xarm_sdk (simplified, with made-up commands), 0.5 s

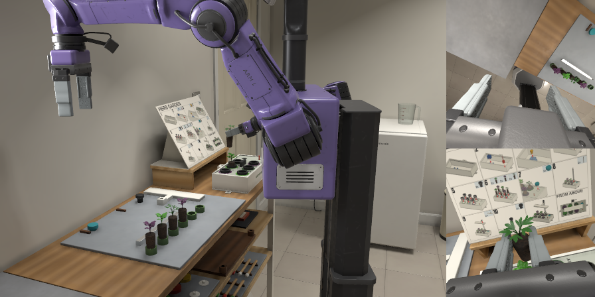R 257 -725 226, 86 -34 -38, -37 -93 -1, 28. L 544 219 484, 0 0 -100, 0 -100 0, 94. Base. Camera 153 1105 613, 7 -97 -24, -100 -7 -1
right.set_servo_cartesian([257.5, -724.8, 226.5, -179.1, -67.8, -22.8])
right.set_gripper_position(253)
left.set_servo_cartesian([544.0, 219.4, 484.3, 180.0, -0.1, 0.0])
left.set_gripper_position(850)
base.move(0.0, 0.0, 0.0)

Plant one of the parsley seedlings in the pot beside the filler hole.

right.set_servo_cartesian([224.1, -784.4, 157.0, -179.0, -67.8, -33.8])
right.set_gripper_position(210)
left.set_servo_cartesian([544.1, 219.0, 484.3, 180.0, -0.1, 0.0])
